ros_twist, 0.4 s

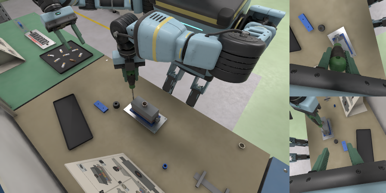R 503 -261 1166, 6 66 -75, 100 -9 1, 49. L 424 -50 1058, 0 1 -100, -76 65 0, 33. Base. Camera 731 288 1504, -47 -41 -78, -65 76 -1

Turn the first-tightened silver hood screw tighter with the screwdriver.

right_twist: {linear: {x: 0.000, y: 0.000, z: 0.000}, angular: {x: 0.00, y: 0.00, z: 0.00}}
right_gripper: {position: 0.049}
left_twist: {linear: {x: 0.000, y: 0.000, z: 0.057}, angular: {x: 0.00, y: 0.00, z: 0.00}}
left_gripper: {position: 0.000}
cmd_vel: {linear: {x: 0.000, y: 0.000}, angular: {z: 0.000}}
